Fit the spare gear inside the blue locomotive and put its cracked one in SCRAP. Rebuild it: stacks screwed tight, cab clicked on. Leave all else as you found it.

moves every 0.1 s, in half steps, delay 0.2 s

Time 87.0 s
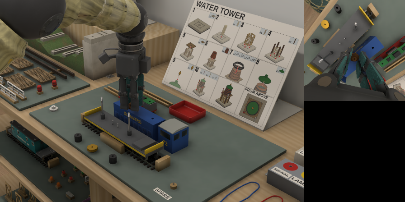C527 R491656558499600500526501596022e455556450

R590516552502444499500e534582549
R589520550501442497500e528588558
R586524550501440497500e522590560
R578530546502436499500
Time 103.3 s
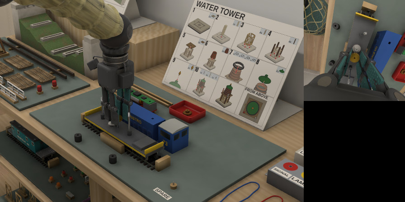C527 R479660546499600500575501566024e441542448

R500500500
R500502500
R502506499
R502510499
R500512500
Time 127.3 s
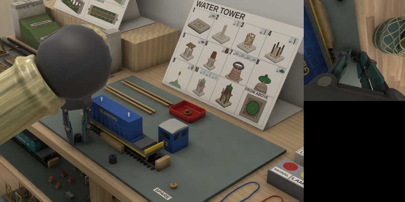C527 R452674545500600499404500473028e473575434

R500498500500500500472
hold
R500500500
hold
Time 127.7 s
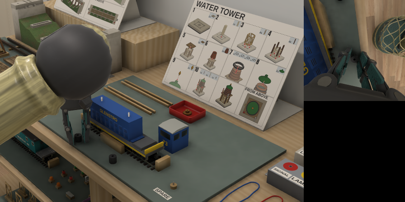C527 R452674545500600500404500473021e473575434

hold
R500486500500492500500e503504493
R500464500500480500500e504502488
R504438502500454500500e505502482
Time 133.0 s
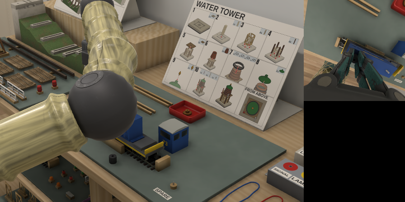C527 R468650558499600500570500428014e483596439

R500500500499608498500e484462499
R498500501499606498500
R498500501499606498500e482462503
R498500501499608498500
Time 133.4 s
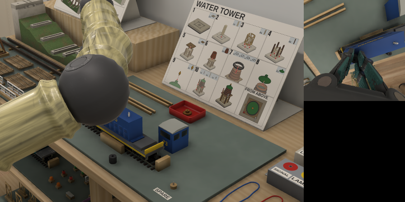C527 R468650558500600500497500400014e480589438

R498500501499608498500e479462505
R498500501499606498500
R498502501500606500500e476458507
R498502501500608500500
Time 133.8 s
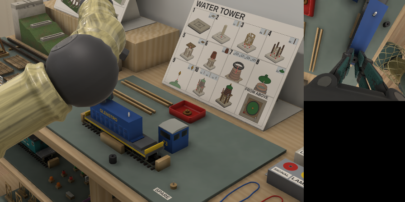C527 R468650558500600500426500432014e476581439

R498502501498608501500e471458511
R498502501497606499500e471460511
R498502501497606499500
R498502501500608500500e463454513
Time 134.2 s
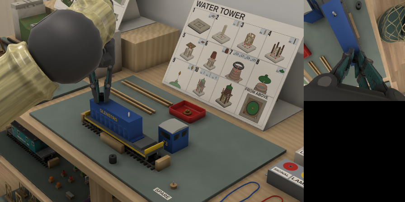C527 R468650558500600500400500506014e470571440

R498502501500606500500
R498502501498606501500e458454520
R498502501498608501500e456454521
R498502501499606498500e453454523
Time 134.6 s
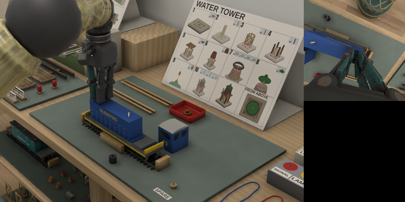C527 R468650558500600500435499576014e462561442

R498502501499606498500
R498502501498606501500e443456530
R498502501498608501500e440460532
R498500501500608500500
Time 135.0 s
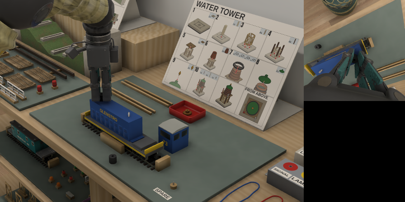C527 R468650558500600501509500600014e451551447

R498500501499606498500e434462538
R499500503497606499500
R499500503498606501500e429468545
R498500501499606498500e427472546
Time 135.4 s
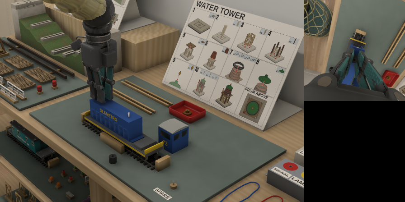C527 R468650558499600501578500563014e438542453

R498500501499606498500
R498500501499600498500e429482549
R499500503497562499500
R498500501497522499500
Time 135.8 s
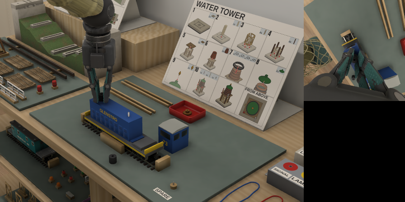C527 R468650558500600501599500488014e422536462

hold
hold
R500500500500498500514
hold
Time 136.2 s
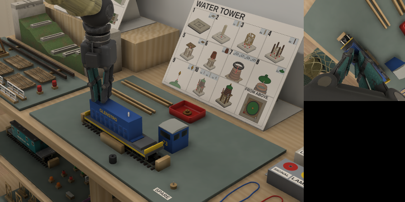C527 R468651559500600500595500470014e417534466

hold
R499498503
R500498500500492500500
R500500500500456500500
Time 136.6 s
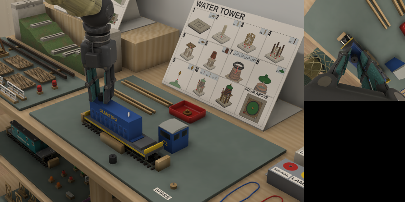C527 R468651559500600500595500470028e417534466

R500502500500416500500e558516464
R502502499498398501500
R502500499500394500500e577528454
R498500501501392502500
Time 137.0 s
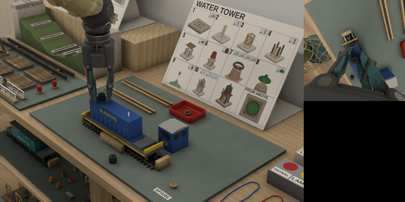C527 R468651559500600500599500512028e423536462

R499500498501392502500e574536459
R500502500500394500500e569540462
R498500501500394500500
R500500500500394500500e563544471
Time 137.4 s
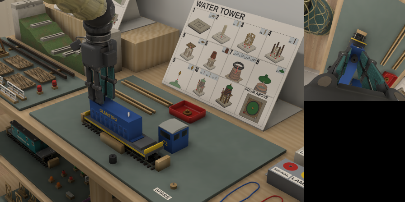C527 R468650559499600500560500580028e439542453

R500500500500394500500
R500502500499394503500e558550474
R498502501498394501500
R500500500500394500500e550550480
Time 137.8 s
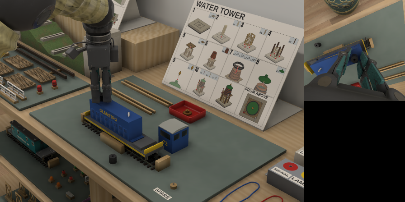C527 R468650559500600500485500599028e452551446

R497500499501394502500
R501500497501394502500e545550484
R500500500500392500500e540550487
R498500501500392500500
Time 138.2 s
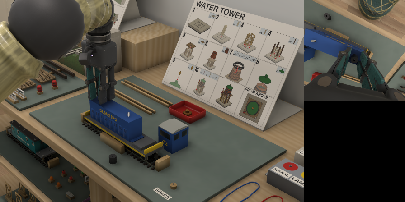C527 R468650558499600500419500558028e463562442

R498502501500394500500e533546494
R500500500500394500500
R500500500500394500500e529546492
R500500500500394500500
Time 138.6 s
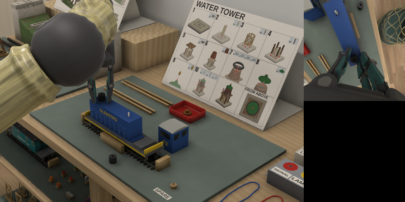C527 R468650559500600500402500482028e471572440

R500502500500392500500e525546497
R498500501501392502500
R498500501499394503500e520542498
R500500500500394500500e520542501
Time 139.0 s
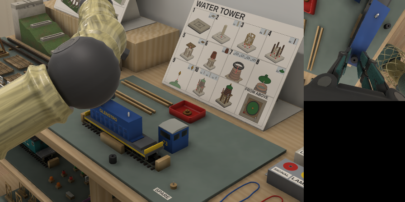C527 R468650558500600500445500416028e476582439

R500500500500394500500
R500500500500394500500e514536500
R498500501500392500500
R500502500500392500500e514538503
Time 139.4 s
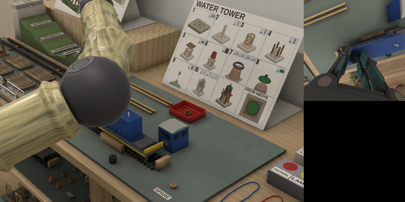C527 R468650558500600500521500402028e480590439

R500498500500394500500
R498500501501394502500e511534502
R498500501500400500500e511536502
R500500500500438500500
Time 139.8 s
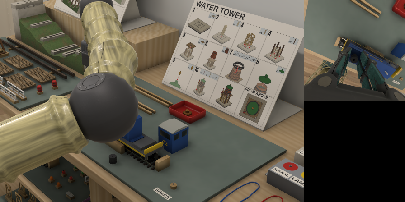C527 R468650558500600500585500447028e483597439

R500500500500478500500
hold
hold
R500500500498500501472
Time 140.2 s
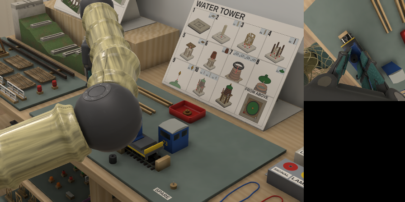C527 R468650558500600501598500483028e484602439

hold
hold
hold
R500500500502508499500
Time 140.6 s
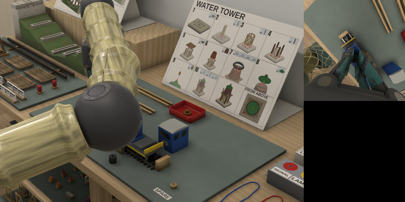C527 R468650558499600500598501483015e484602439

R500500500502544499500
R500500500499584498500e492474498
R500500500499604498500e492474498
R500500500499608498500
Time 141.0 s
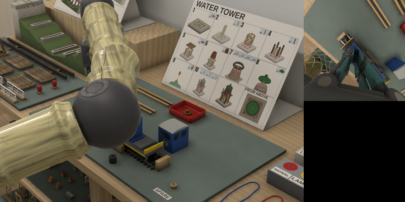C527 R468650558499600500592501461014e484601439

R500500500499606498500e487464499
R500500500499606498500
R500500500499608498500e484462501
R500500500497608499500
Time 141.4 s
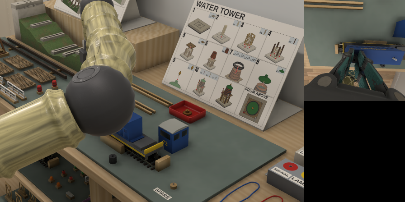C527 R468650558499600500537501407014e482594438

R500500500497606499500e482462505
R500500500497606499500e482464505
R500500500497608499500e479460505
R500500500497608499500e477458506
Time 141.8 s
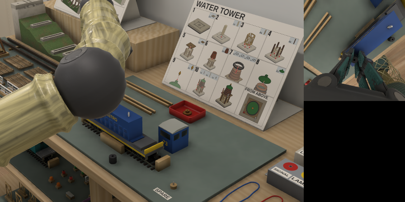C527 R468650559499600500459500409014e478586438

R500500500497606499500
R500500500497606499500e472456509
R500500500497608499500
R500500500497608499500e469456512
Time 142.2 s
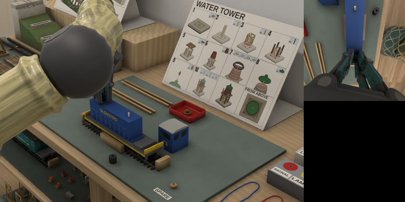C527 R468650559500600501406500466014e474577439

R500500500497606499500
R500500500497606499500e464454515
R500500500497608499500
R500500500498608501500e458454517
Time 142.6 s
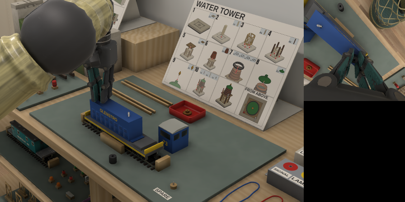C527 R468650559500600500410499544014e467567441

R498500501497606499500
R498500501497606499500e452454521
R498500501499608498500
R498500501499606498500e445454526
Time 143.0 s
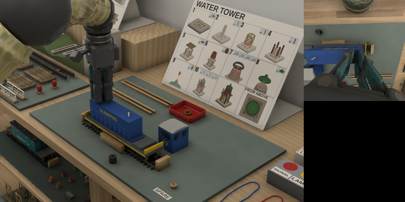C527 R468650559499600500469500595014e458557444

R498500501497606499500
R498500501497606499500e438458533
R498500501497606499500
R498500501499606498500e431462541
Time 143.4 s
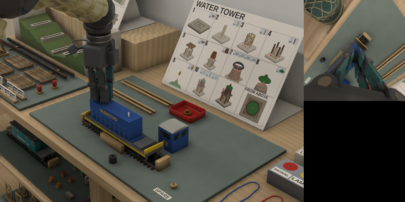C527 R468651559499600500547500588014e446547449

R498500501499608498500
R498500501497608499500e427470546
R498500501497606499500
R498500501497598499500e430482546
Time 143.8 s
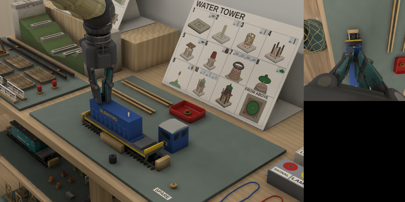C527 R468651559499600501596500527014e432539457

R498500501497562499500
hold
R500500500500502500500
hold
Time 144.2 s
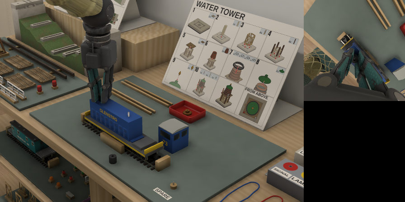C527 R468651559500600500595500470014e419535465

hold
R498500501500500500514
hold
R498498501
R500498500
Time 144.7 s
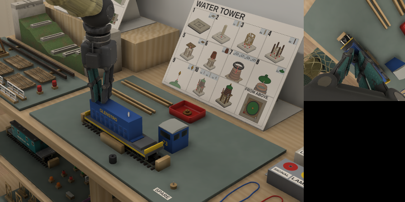C527 R468651559500600500595500470015e418535465

R500498500500492500500
R500500500500456500500
R500502500500416500500e560518463
R502502499500396500500
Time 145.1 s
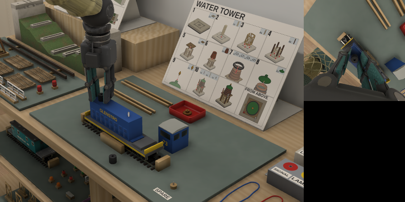C527 R468650559500600500596500472028e419535465

R502502499500394500500e577530456
R500500500500394500500
R500500500500394500500e573538461
R500500500500394500500
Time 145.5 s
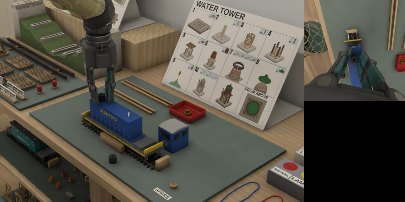C527 R468651559500600500591500541028e432539457

R500500500501392502500e565544467
R500500500499392503500e564546470
R500502500498394501500e561548475
R500502500500394500500
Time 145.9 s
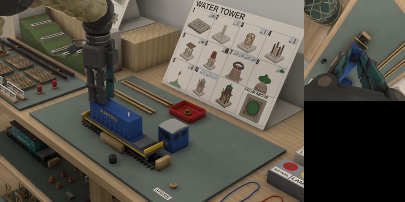C527 R468650559500600500534500594028e447548449

R497500499500394500500e550550477
R500500500500394500500
R500502500501394502500e545550484
R498500501501394502500
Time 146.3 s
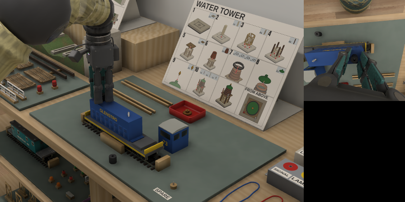C527 R468650559500600500456500590028e459558444

R500500500500394500500e538550488
R500500500500392500500
R500502500498392501500e533548494
R498500501500394500500
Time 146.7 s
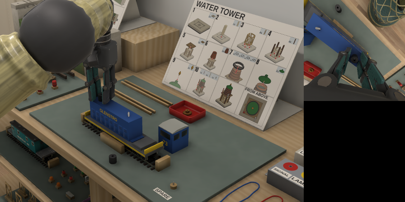C527 R468650559500600500405500531028e468568441

R498500501500394500500e528546495
R499500498500394500500
R500502500500394500500e524544496
R500500500500392500500
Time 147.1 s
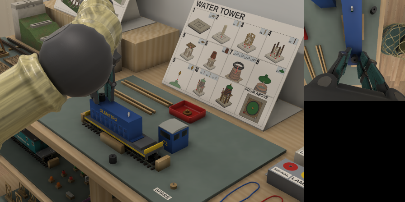C527 R468650559500600500411500453028e474578439

R500500500499392503500e519540499
R500498500499394503500e519542499
R500502500500394500500e517542500
R498500501500394500500
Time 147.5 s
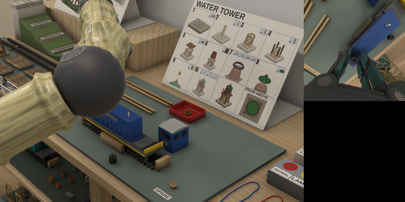C527 R468650558500600500472500404028e479587439

R497500499500392500500e513534501
R498500501501392502500e516538501
R500502500501394502500e513536501
R500500500500394500500e509530503
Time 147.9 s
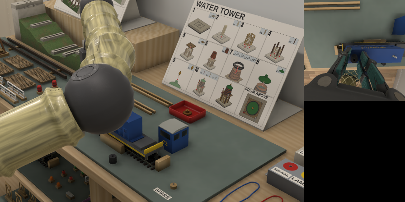C527 R468650558500600500549500413028e482595439

R498500501500400500500e508528502
R498500501500438500500
R500500500500478500500
hold
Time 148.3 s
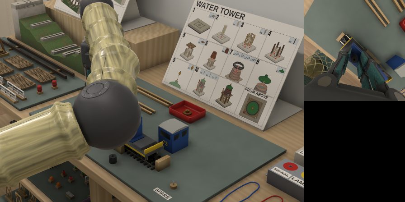C527 R468650558500600500596500473028e484602439

hold
R500500500500500500472
hold
hold
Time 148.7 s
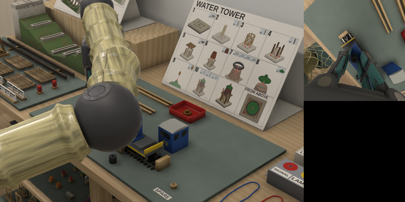C527 R468650558500600500598500483028e484602439

hold
R500500500500508500500
R500500500500544500500e497490499
R500500500499584498500e494482499
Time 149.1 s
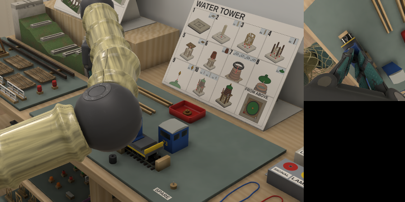C527 R468650558499600500598501483014e484602439

R500500500499604498500
R500500500499606498500e489466498
R500500500499606498500e488468501
R500500500499608498500e487466502
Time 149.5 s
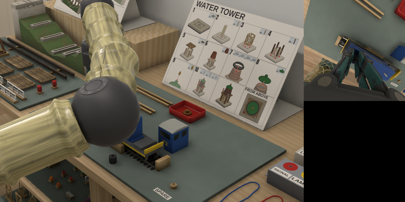C527 R468650558499600500577501436014e483598439

R500500500499608498500
R500500500497606499500e482460503
R500500500497606499500e483464504
R500500500497608499500e482462505
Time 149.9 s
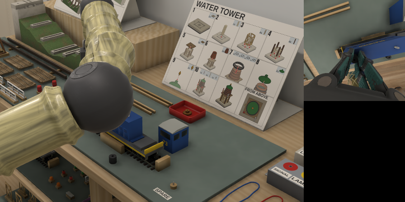C527 R468650558500600501507501400014e481591438

R500500500497608499500e479460505
R500500500497608499500
R500500500497606499500e474456508
R498500501497606499500e477460509
